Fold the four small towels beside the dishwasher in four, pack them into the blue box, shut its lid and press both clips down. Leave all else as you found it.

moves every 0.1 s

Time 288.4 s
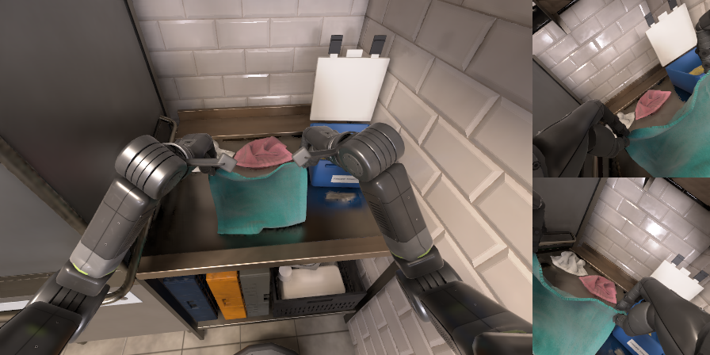C546 R524593354484594529480468593000t515539624i522551626m507548625r488547621l473549609e579615288 L469593348509595531499531405000t514463625i522449626m507451625r488453622l473451609e415609279 E494546

R503474474502500500500 L503475475502500500500
R502480480 L502481480502500500500
R501487487501500500500 L501487486
R500493494 L500493493
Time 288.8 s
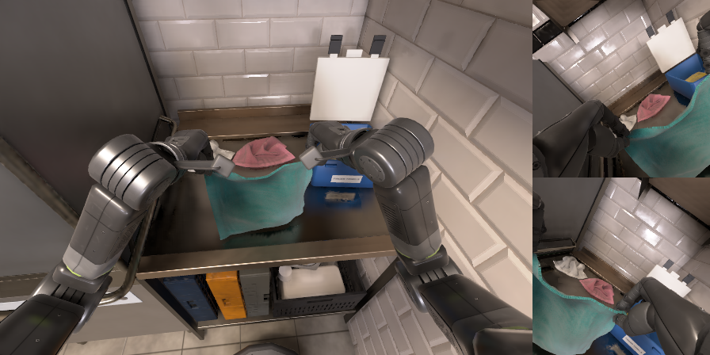C546 R525585346484594531480466592000t515539624i522551626m507548625r488547621l473549609e579613291 L470585340509594534499534406000t514462625i522449626m507451625r488453622l473451609e416607282 E494546

L500497498
hold
hold
hold
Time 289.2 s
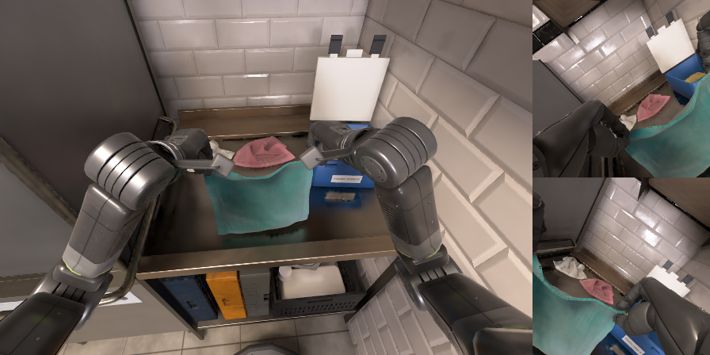C546 R525584345484594531480466592000t515539624i522551626m507548625r488547621l473549609e579612291 L470585339509594534499534406000t514462625i522449626m507451625r488453622l473451609e416607282 E494546

hold
hold
hold
hold
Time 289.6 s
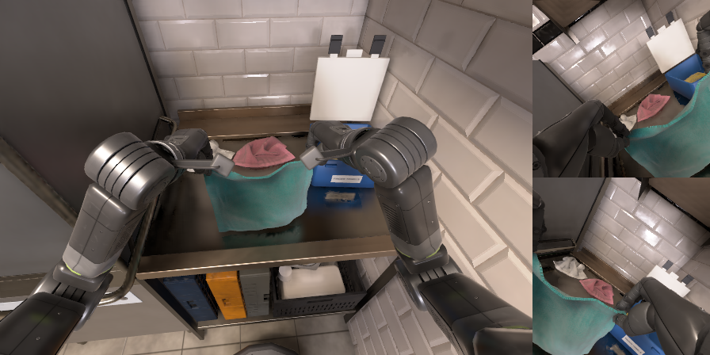C546 R525584345484594531480466592000t515539624i522551626m507548625r488547621l473549609e579612291 L470585339509594534499534406000t514462625i522449626m507451625r488453622l473451609e416607282 E494546

hold
hold
hold
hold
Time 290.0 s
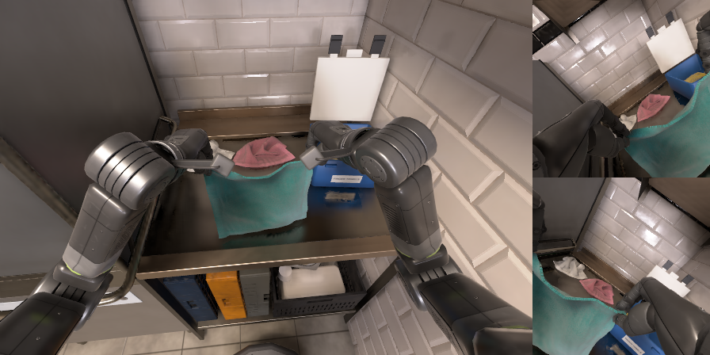C546 R525585345484594531480466592000t515539624i522551626m507548625r488547621l473549609e579612291 L470585339509594534499534406000t514462625i522449626m507451625r488453622l473451609e416607282 E494546

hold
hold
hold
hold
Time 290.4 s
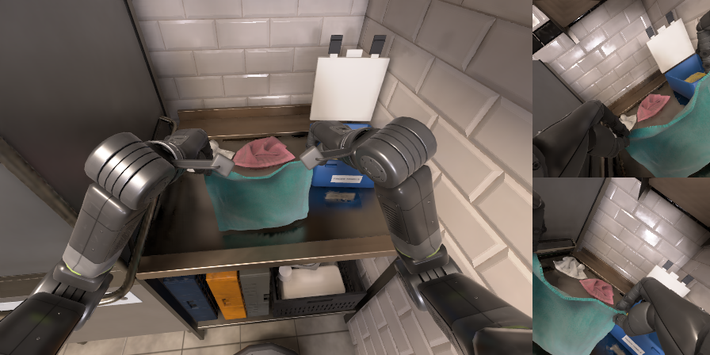C546 R525585345484594531480466592000t515539624i522551626m507548625r488547621l473549609e579612291 L470585339509594534499534406000t514462625i522449626m507451625r488453622l473451609e416607282 E494546

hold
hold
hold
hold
